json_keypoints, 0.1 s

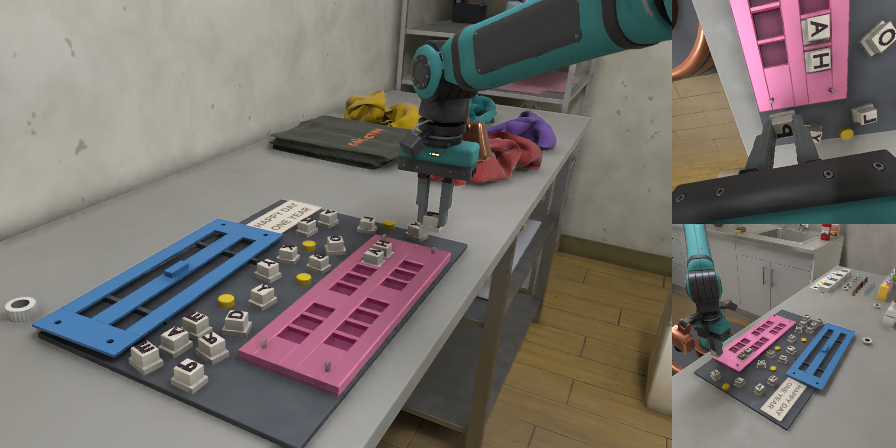R 566 -241 76, 0 0 -100, 96 28 -1, 22. Camera 117 527 437, 59 -70 -40, -75 -66 4
{"arm": {"points": [566.3, -240.2, 195.9, 545.6, -246.6, 76.0, 585.9, -234.8, 75.8]}}

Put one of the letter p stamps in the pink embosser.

{"arm": {"points": [578.0, -171.9, 196.6, 568.8, -174.0, 76.5, 588.2, -168.9, 76.6]}}
